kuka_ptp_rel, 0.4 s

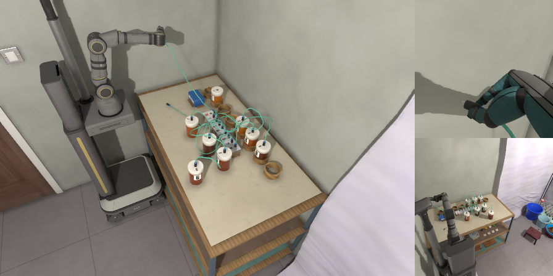R joints -2 1 -8 100 -103 -75 116, 448 164 456, -12 71 -70, 67 58 48, 3, tips 17 26 105, 13 46 106, 5 38 53. Torso joints 567. Base. Camera 58 -1353 1187, 30 61 -73, 90 -43 0

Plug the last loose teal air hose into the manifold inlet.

PTP_REL {A1 -0.24, A2 -0.12, A3 0.49, A4 -7.96, A5 0.35, A6 -4.71, A7 4.47}
GRIP(0.0)
SET_thumb({thumb_x -1.4, thumb_y -8.1, thumb_z 4.6})
SET_index({index_x -2.3, index_y 9.9, index_z 6.0})
